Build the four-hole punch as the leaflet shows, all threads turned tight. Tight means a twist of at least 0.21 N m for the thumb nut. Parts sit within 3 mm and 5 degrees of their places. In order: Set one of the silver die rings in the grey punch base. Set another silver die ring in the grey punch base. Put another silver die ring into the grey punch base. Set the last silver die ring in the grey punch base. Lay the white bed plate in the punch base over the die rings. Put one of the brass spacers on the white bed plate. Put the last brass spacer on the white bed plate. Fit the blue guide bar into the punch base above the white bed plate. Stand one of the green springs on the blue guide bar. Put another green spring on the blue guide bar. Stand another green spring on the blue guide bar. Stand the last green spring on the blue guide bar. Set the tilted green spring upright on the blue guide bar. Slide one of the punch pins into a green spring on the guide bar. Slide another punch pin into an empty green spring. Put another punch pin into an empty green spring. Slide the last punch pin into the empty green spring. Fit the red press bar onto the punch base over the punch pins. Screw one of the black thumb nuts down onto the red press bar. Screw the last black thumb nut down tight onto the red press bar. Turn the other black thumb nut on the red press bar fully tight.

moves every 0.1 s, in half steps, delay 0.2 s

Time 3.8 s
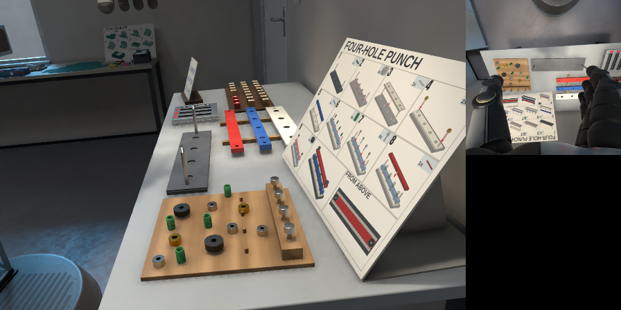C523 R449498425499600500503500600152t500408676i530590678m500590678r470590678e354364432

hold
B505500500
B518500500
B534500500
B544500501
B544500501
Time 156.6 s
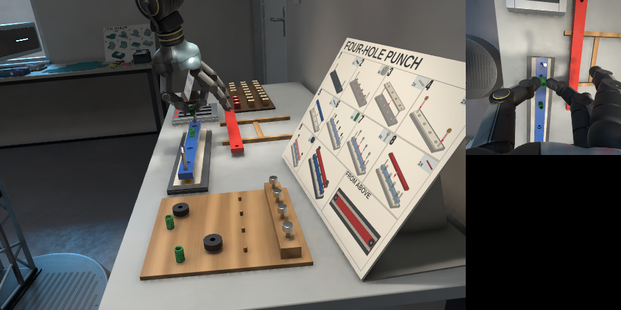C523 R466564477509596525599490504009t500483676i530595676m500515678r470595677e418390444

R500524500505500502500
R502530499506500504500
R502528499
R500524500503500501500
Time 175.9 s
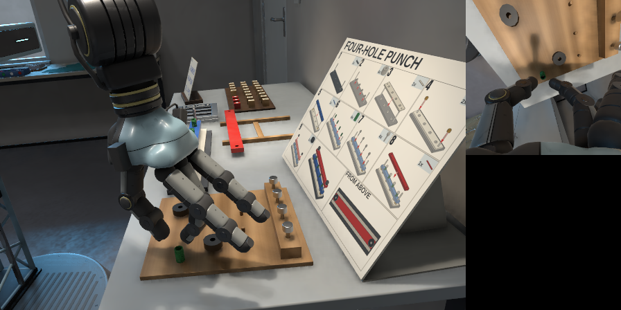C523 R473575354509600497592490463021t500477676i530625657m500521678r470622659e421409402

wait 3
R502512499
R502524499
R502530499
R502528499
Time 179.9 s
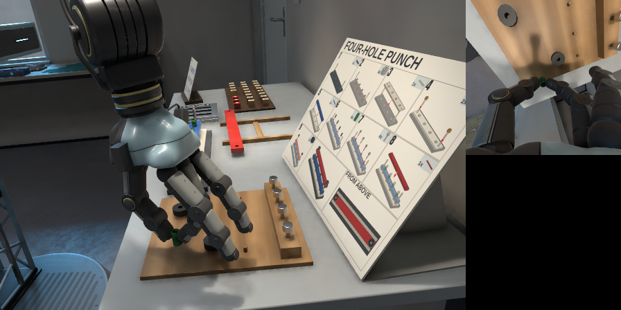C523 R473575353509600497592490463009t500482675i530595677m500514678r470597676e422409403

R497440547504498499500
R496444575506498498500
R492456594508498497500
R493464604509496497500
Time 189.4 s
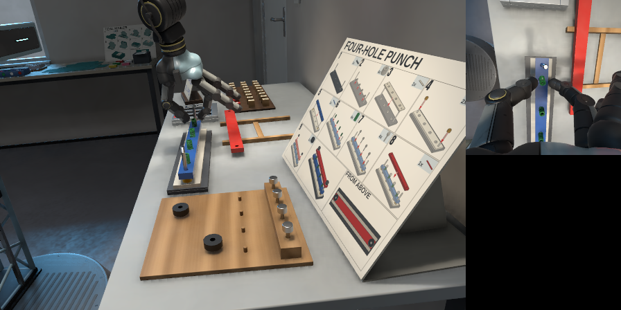C523 R466571478509597524600490502021t500477676i530625657m500521678r470623659e423395442

hold
hold
R500500500t500503500m500497500r500502498
Rt500505500m500496500
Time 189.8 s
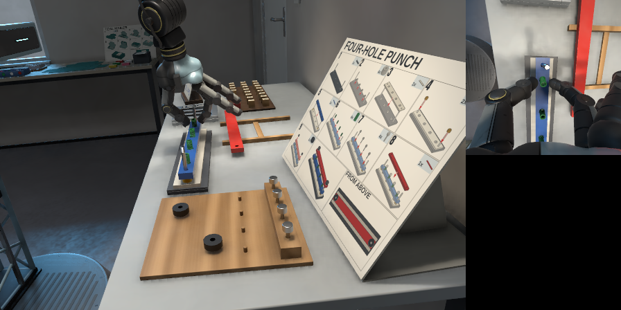C523 R466573478509597524599490502021t500477676i530625657m500521678r470623659e424397441

Rm500496500
Rt500505500m500495500
Rt500505500m500495500
Rt500499500m500499500
Rt500502499i500498501m500496498r500502498
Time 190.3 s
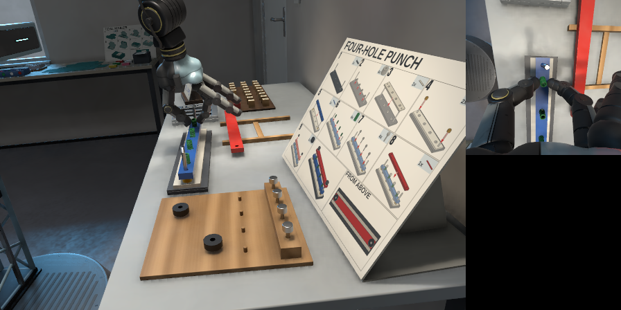C523 R466573478509597524599490502012t500482676i530625657m500517678r470622659e424397441

Rt500505497i500493506m500492496r500498502
Ri500493506r500493505
Rt500506498i500492506r500491507
Ri500492506m500493498r500492506
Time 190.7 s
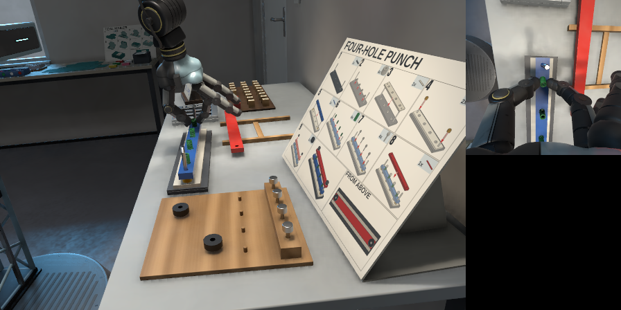C523 R466573478509597524599490502009t500483675i530621660m500515677r470620661e424397441

Ri500492506r500496502
Ri500492505r500499501
R500496500i500492505m500492497
R500492500i500492505r500502498
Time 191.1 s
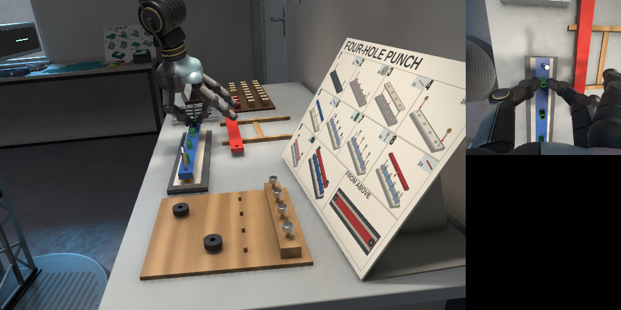C523 R466573478509597524599490502009t500483675i530612667m500515678r470606671e424397441

R500488500i500492505
R500484500i500492504
R499478498
R499472498i500495502
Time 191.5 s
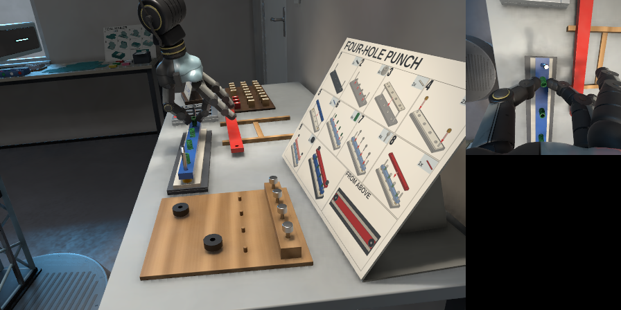C523 R466571478509597524599490502009t500483675i530602673m500515678r470603673e423395442

R499474498
R499482498
R500490500
hold
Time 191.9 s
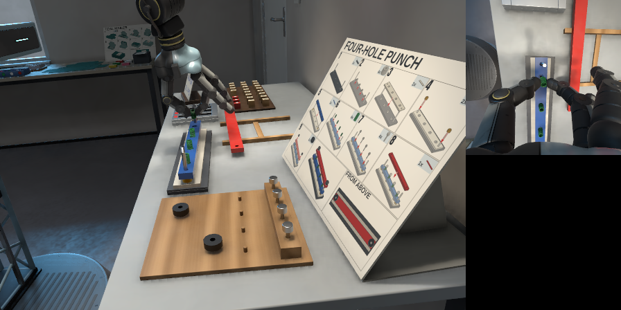C523 R466566477509597524599490501009t500483675i530596675m500515678r470602674e420391443

hold
R500500500
hold
R500506500
R498516501501500502500
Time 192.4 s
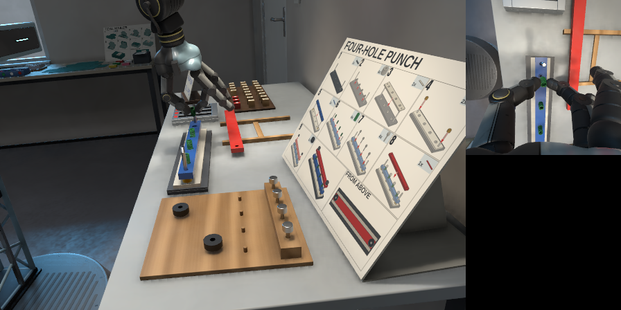C523 R466565477509597524599490502009t500483675i530596676m500515678r470602674e419390444

R499526503
R499528503
R498524501
R500516500
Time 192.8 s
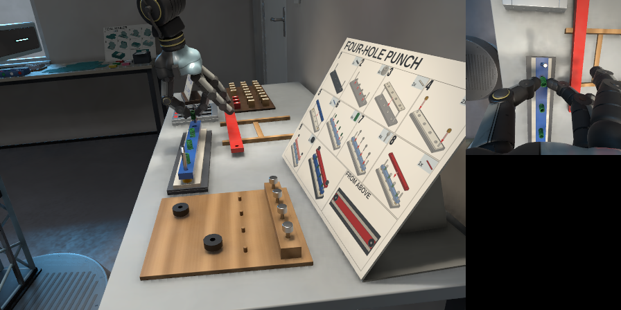C523 R466568478508597524600491502009t500483675i530596676m500515678r470602674e421393443

R502512499
R499510498
R499506496
R501500496
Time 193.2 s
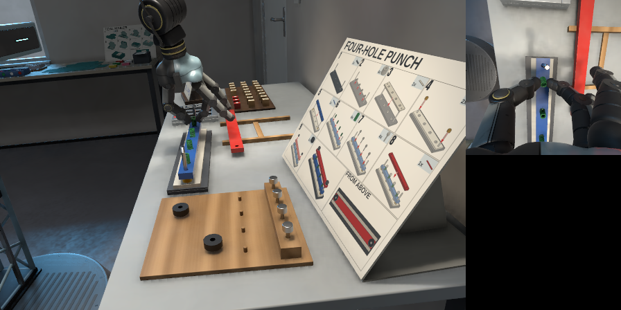C523 R466572478508597524600491502009t500483675i530596676m500515678r470602674e424397441

R501500497496500501500
R500502500490500501500
R498502507485500499500
R499502509480500498500
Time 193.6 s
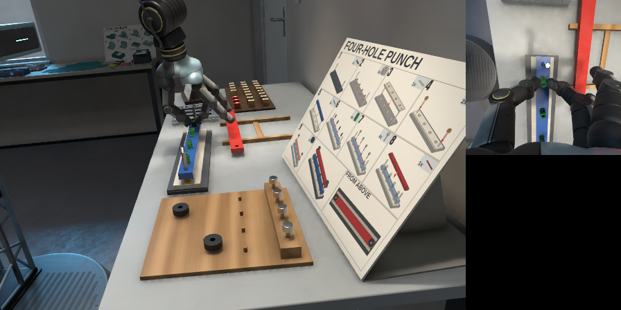C523 R466573477508597523600491502009t500483675i530596676m500515677r470602674e424396446

R500502506478500499500
R501504508481500500500
R498504507483500500500
R499502504485500499500
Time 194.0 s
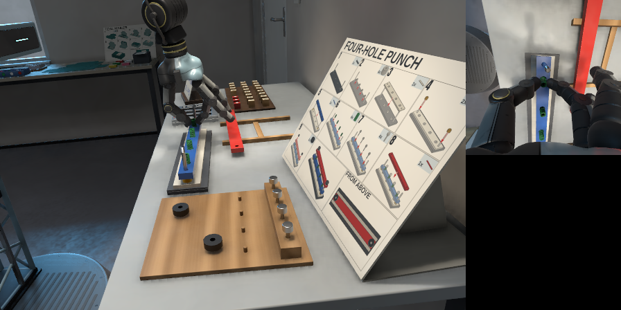C523 R466573478509599510600491503009t500483675i530596676m500515677r470602674e422395467

R499500504489500499500
hold
hold
hold
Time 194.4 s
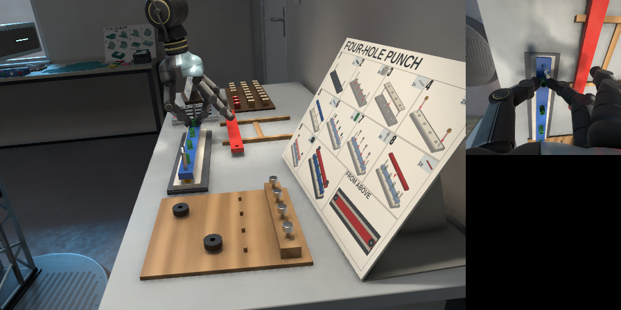C523 R466573479509600501600491504009t500483675i530596676m500515677r470602674e420395480

R500502500
hold
hold
Rt500503499m500495498r500504498
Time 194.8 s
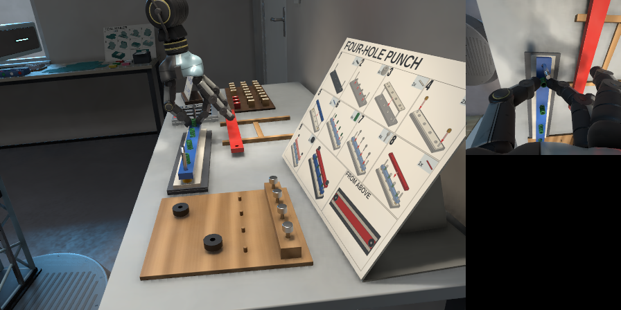C523 R466573479509600501600491504009t500483675i530596676m500515677r470602674e420395480

Rt500501500m500499500r500501499
Rt500499500m500501500r500499500
Rr500499501
Rt500499500
Rt500498500m500501500
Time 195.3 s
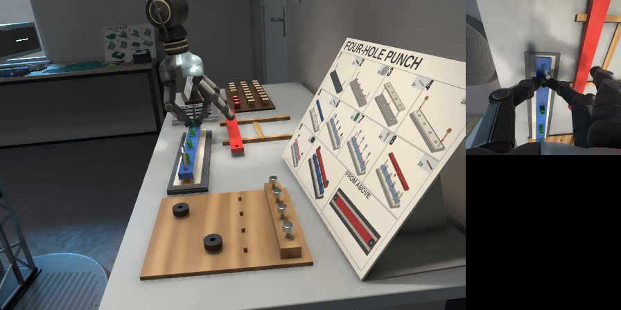C523 R466573479509600501600491504010t500483676i530596676m500517678r470602674e420395480

Rt500495500i500505497m500504500r500503498
Rr500504498
Ri500512494m500502500r500510494
Ri500514492m500501500r500511492
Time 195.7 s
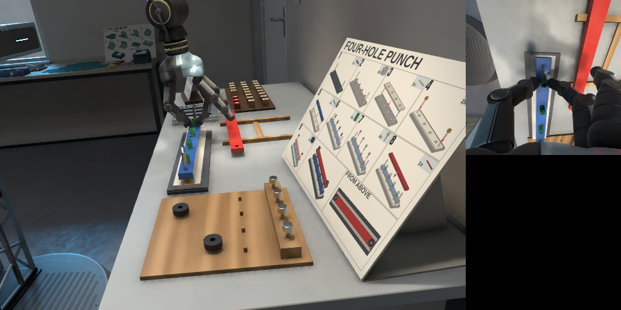C523 R466574479509600501600491504016t500480676i530598674m500519678r470604673e420395480

Ri500515491r500512491
Ri500514490r500510492
Ri500512491r500509492
Rr500507494
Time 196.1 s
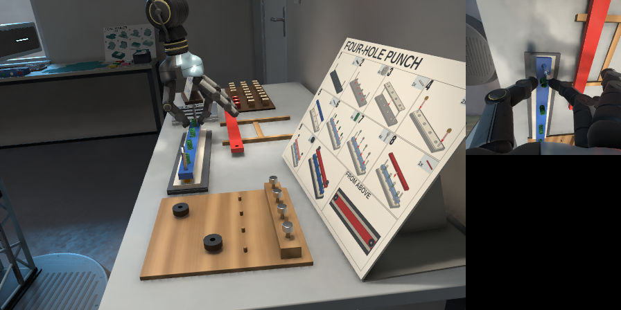C523 R466574479509600501600491504020t500477676i530614665m500520678r470616664e420395480

Ri500505496
R500496500t500498500m500501500
R500484500
R500470494500502500500t500499500m500501500
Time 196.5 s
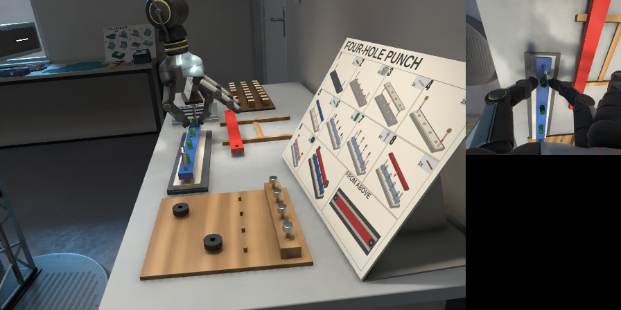C523 R466573479509600501600491504020t500477676i530624657m500521678r470625657e420395480

R507454478500514500500
R517450458500530500500
R531460430498550501500
R541474410498564501500
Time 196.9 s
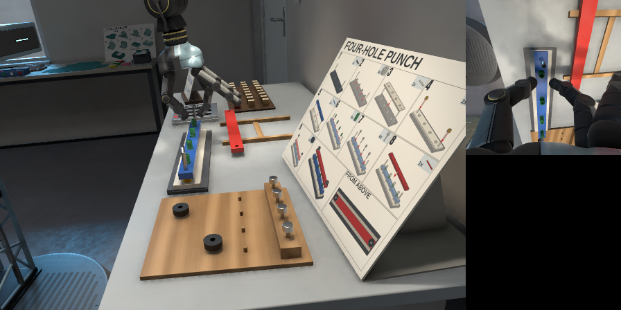C523 R467566476509600500599491496023t500476676i530625657m500522678r470625657e416391480

R545480402500570500500
R543482398500570500500
R543482398497570499500
R545482402497570499500
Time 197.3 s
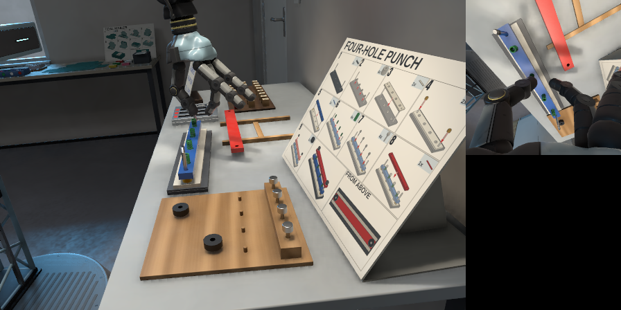C523 R476560453508600495583491445023t500476676i530625657m500522678r470625657e416392481

R543486403497570499500
R543490398499570498500
R544494400500570500500
R544498400498570501500
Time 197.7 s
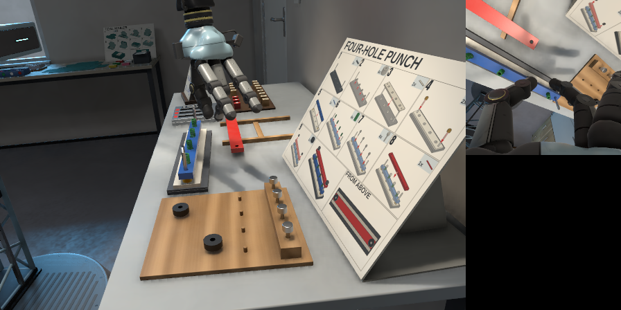C523 R485557435505600492550490414023t500476676i530625657m500522678r470625657e420397483

R544502400498570501500
R543504398499570498500
R543508396499570498500
R543512398499572498500
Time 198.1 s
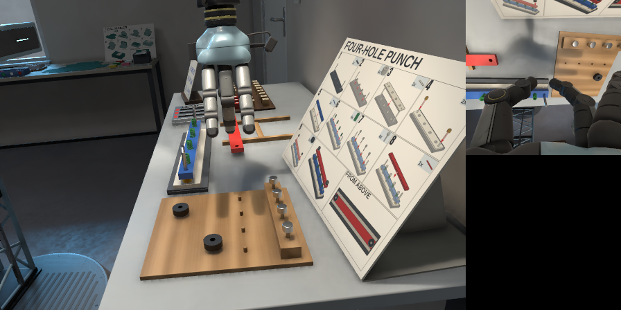C523 R496556410499600490492490401023t500476676i530625657m500522678r470625657e433413480

R545514402500570500500
R544516400500570500500
R542516401499568498500e543584441
R540516408499564498500
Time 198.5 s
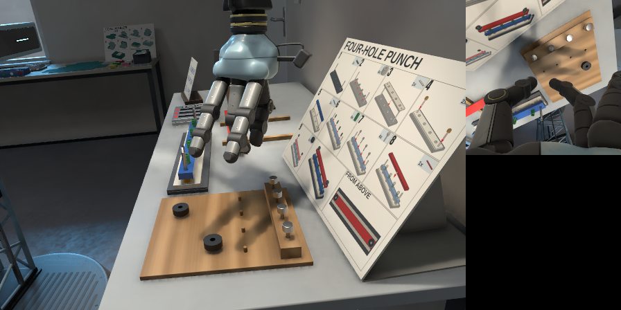C523 R504559392494599492448490415023t500476676i530625657m500522678r470625657e442426472

R534518421499556498500
R525522437499542498500
R515532463499524498500
R507536489
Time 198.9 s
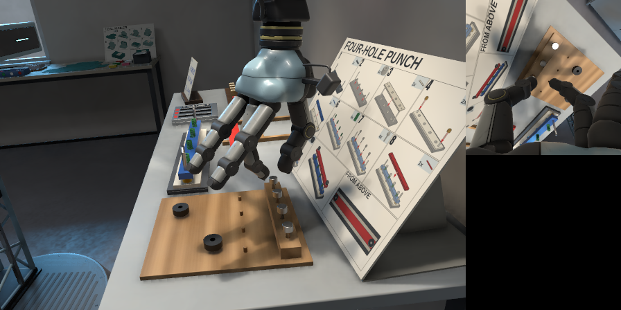C523 R512563372490599495414489449023t500476676i530625657m500522678r470625657e451446455

R502530499
R498516501
R498506501
hold
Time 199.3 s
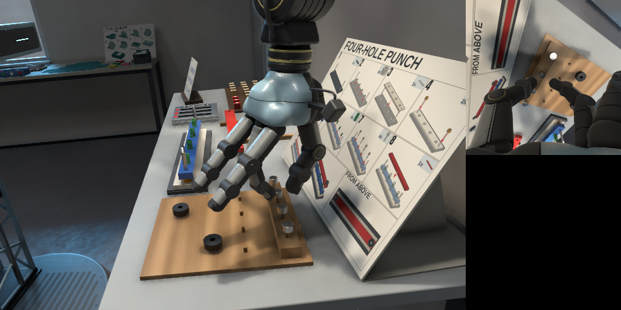C523 R513569370491599495413490453023t500476676i530625657m500522678r470625657e452450453

hold
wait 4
R501512497
R501522496
R501530496
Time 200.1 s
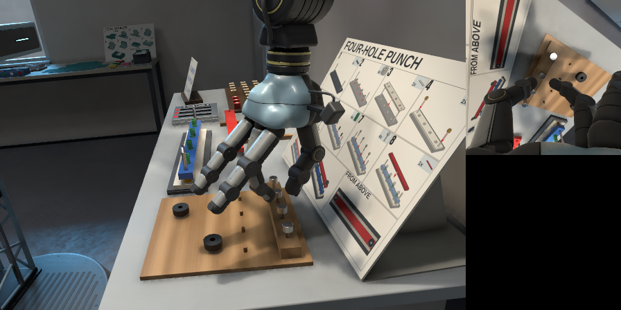C523 R513570370491599495413490452023t500476676i530625657m500522678r470625657e452450453

R501528497
R500522500
R500514500
hold
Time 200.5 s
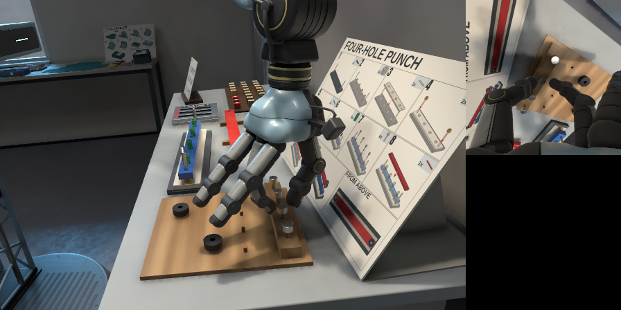C523 R513576369491599495413490452023t500476676i530625657m500522678r470625657e453454451

hold
Rt500501500m500499500
Rt500505500m500495500
hold
Rm500495500
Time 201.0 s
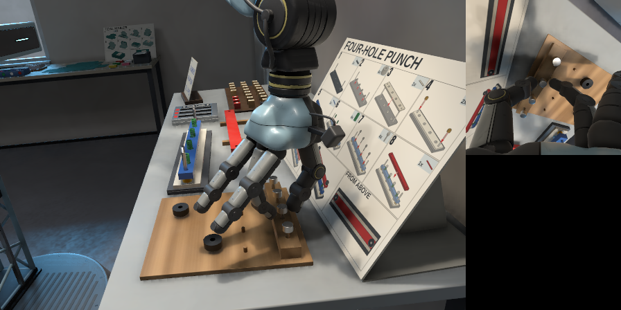C523 R513577369491599495413490452022t500476676i530625657m500521678r470625657e453455451

Rt500505500m500495500
Rt500499500m500499500
Rt500502499i500499501m500496498r500499501
Rt500504498i500495504m500493497r500495505
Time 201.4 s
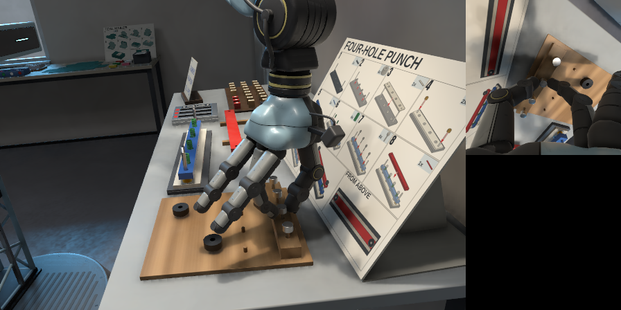C523 R513577369491599495413490452013t500481676i530625657m500517678r470625657e453454451

Ri500492507r500492506
Rt500505498i500492506r500492507
Ri500492506r500492506
Ri500493505r500492506
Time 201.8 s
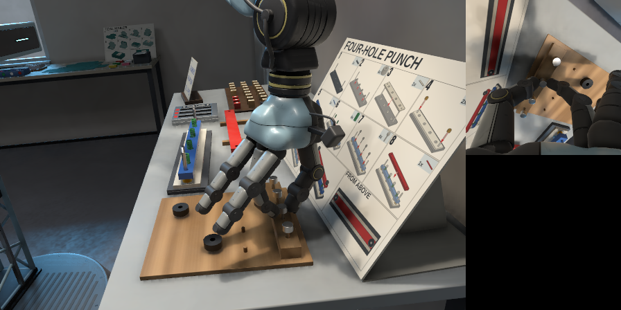C523 R513577369491599495413490452012t500480675i530620661m500516678r470620661e453455451

Ri500492505r500495504
Ri500492505
R500492500i500493504r500503498
R500484500i500493504
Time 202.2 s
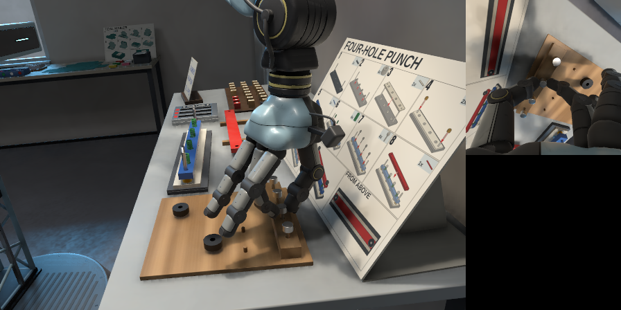C523 R513577369491599495413490452012t500481675i530609669m500516678r470608670e453455451

R500478500e499494509
R500478500e498492507
R501478502e498488505
R500474500
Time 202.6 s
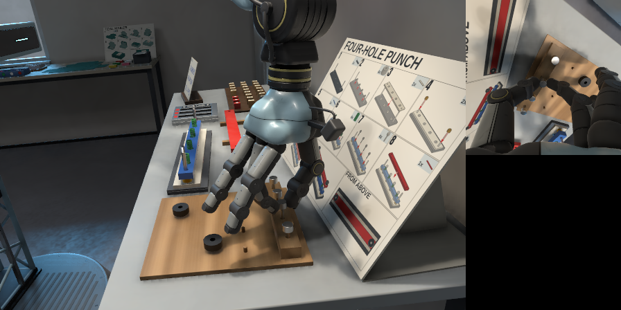C523 R513574369491599495413490453012t500481675i530603673m500516678r470611669e453453452

R500470500
R500470500
R500476500
R498484501
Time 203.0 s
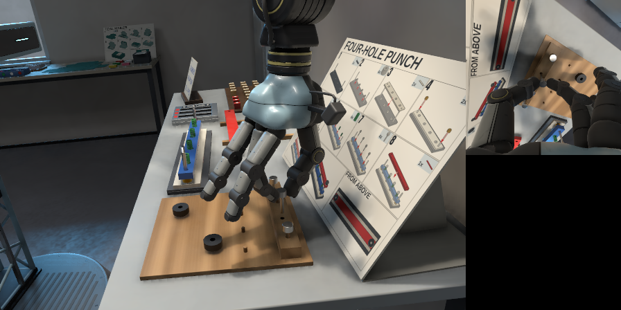C523 R513568369491599495413490452012t500481675i530602673m500516678r470611669e452449453

R498492501
hold
R499500498
hold
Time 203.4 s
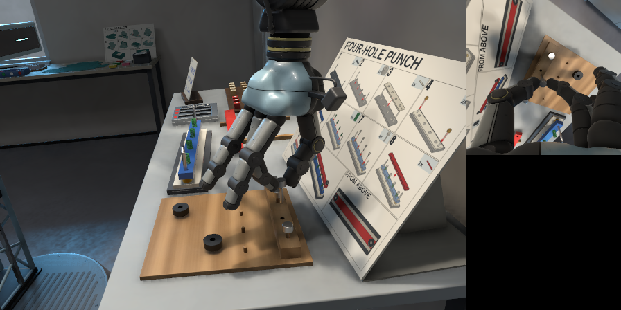C523 R513565370491599495413490452012t500481675i530602673m500516678r470611669e451447453

hold
hold
R499488503
R495476510
R481474538
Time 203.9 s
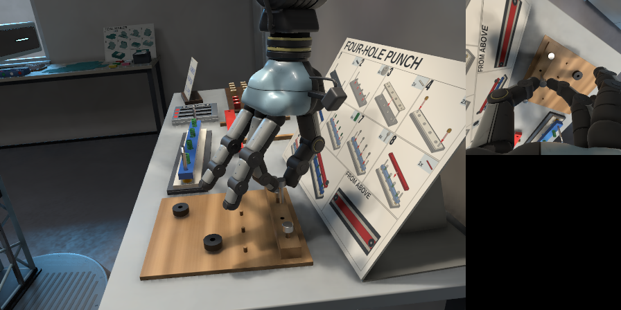C523 R513565369491599495413490452012t500481675i530602673m500516678r470611669e451448453

R468480566
R457484589e479454586
R452484595e474454591
R449486598e469454589
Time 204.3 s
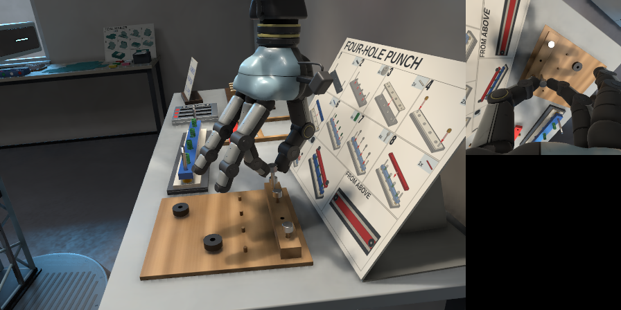C523 R508560379492600495413490452012t500481675i530601673m500516678r470611669e448438465

R450486595
R451486597
R451484597
R449486598
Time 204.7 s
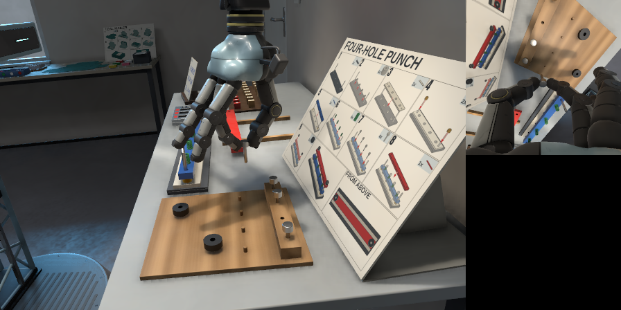C523 R499558397492600495413490452012t500481675i530601673m500516678r470611669e442430479

R451486597e453466578
R451486597
R451486597
R450486595
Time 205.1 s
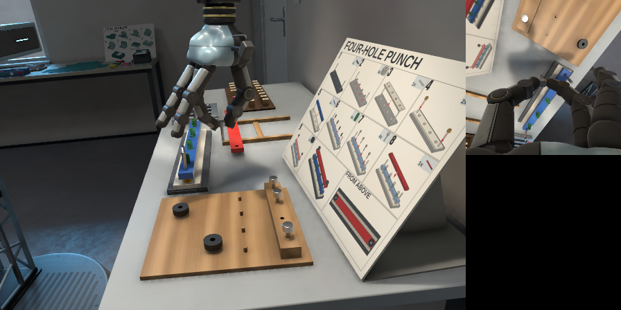C523 R488554418492600495412490453012t500481675i530601673m500516678r470611669e432420495

R450488595
R450488595e440474565
R453488592
R458492582
